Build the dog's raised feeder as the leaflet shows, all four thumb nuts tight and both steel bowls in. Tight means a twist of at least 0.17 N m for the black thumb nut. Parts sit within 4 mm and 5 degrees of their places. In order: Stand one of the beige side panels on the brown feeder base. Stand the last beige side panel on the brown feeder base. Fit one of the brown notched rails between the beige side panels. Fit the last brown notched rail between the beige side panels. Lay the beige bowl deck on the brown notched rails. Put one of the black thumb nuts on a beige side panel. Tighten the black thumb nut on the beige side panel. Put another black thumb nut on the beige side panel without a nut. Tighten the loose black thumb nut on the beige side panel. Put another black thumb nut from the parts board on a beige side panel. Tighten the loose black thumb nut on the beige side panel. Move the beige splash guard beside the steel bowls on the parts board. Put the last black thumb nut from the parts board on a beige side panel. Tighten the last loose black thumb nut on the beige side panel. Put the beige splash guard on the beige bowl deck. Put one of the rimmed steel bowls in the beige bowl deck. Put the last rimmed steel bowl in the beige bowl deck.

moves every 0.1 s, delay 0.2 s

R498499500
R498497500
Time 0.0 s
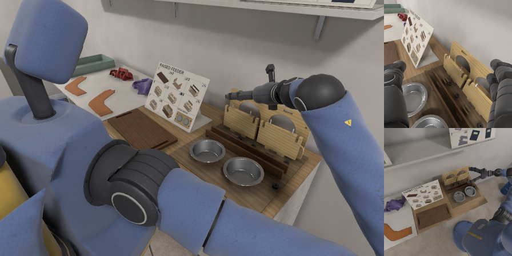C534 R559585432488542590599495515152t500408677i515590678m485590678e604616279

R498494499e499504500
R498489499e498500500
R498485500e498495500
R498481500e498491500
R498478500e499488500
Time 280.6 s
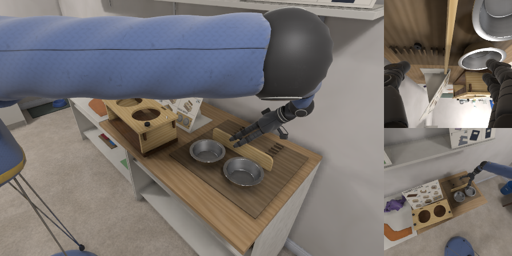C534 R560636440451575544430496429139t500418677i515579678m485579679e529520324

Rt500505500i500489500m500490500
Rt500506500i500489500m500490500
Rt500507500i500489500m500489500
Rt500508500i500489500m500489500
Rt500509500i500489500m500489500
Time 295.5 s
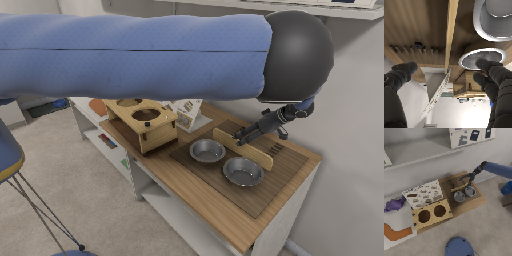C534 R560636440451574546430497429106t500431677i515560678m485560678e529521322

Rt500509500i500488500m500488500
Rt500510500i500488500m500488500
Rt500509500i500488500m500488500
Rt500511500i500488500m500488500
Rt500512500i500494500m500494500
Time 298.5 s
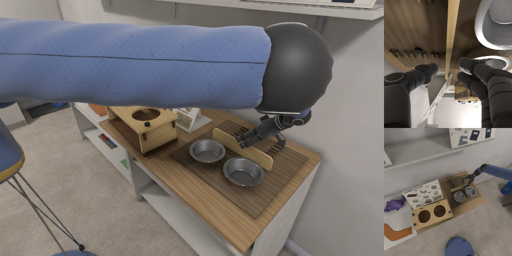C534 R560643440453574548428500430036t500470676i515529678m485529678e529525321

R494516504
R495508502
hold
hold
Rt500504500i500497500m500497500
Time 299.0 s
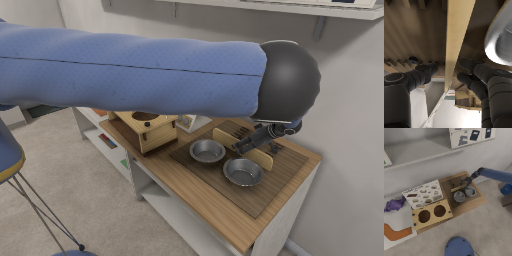C534 R557654443453574548428500430036t500470676i515529678m485529678e529530325

Ri500496500m500496500
Rt500504500m500496500
Rt500504500i500496500m500496500
Rt500504500i500496500m500496500
Rt500504500i500496500m500496500
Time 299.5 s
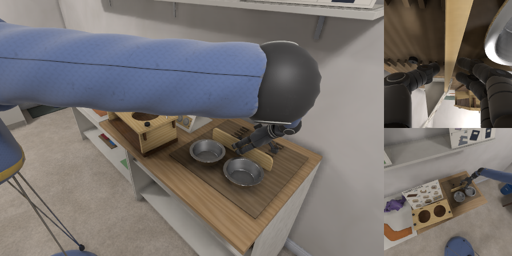C534 R557653443454574548428501430029t500474676i515525678m485526678e529530324

Rt500504500i500496500m500496500
Rt500504500i500496500m500496500
Rt500504500i500496500m500496500
Rt500504500i500496500m500496500
Rt500504500i500496500m500496500
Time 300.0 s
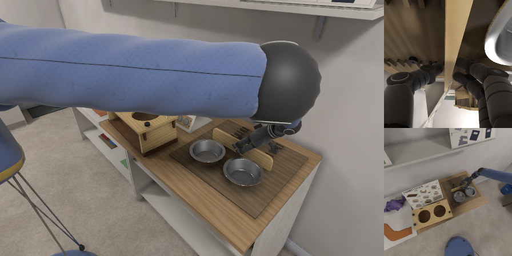C534 R557653443454574548428501430018t500480676i515520678m485520678e529530324

Rt500504500i500496500m500496500
Rt500504500i500496500m500496500
Rt500499500i500496500m500496500
Rt500504498i500498499m500497499
Rt500513494i500491496m500491496
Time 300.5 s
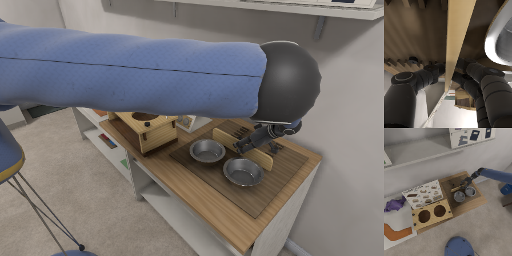C534 R557653443454574548428501430008t500485677i515515678m485515678e529530324

Rt500523489i500485493m500485493
Rt500524488i500483492m500483492
hold
hold
R498493500m500483492
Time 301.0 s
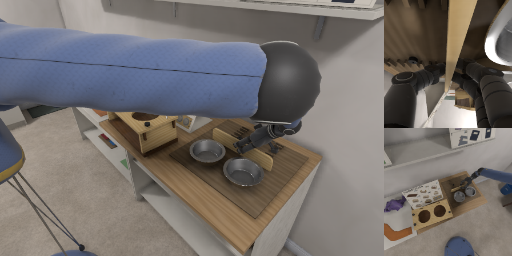C534 R557653443454574548428501430004t500487676i515513677m485513677e529530324

R498488500
R498482500
R499477500e500490501
R499471500e500486500
R499468500
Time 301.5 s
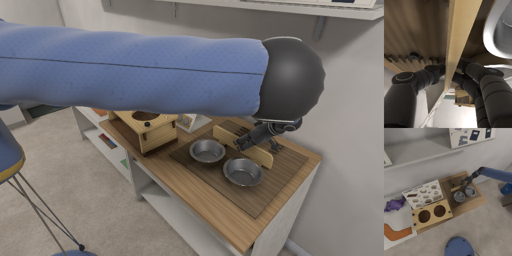C534 R557649443454574548428501430004t500487676i515513677m485513677e529529323

R499472499
R499479499
R498488500
R498495500
hold
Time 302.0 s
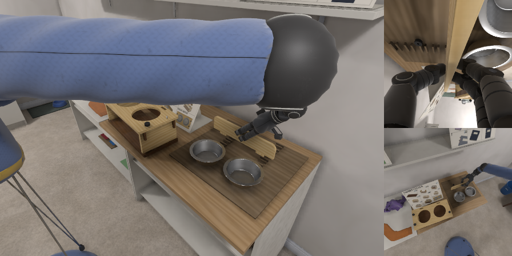C534 R557636443454574549428501431004t500487675i515513677m485513677e529522319

hold
hold
R499505500499499502500
R500514501498498503500
R500520501
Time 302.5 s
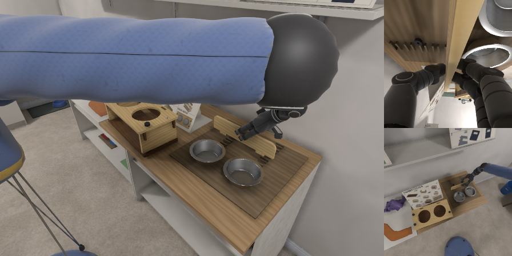C534 R557636443453574548428500430004t500487675i515513677m485513677e529521319

R499521500
R498518499
R498514499
R499507499
hold
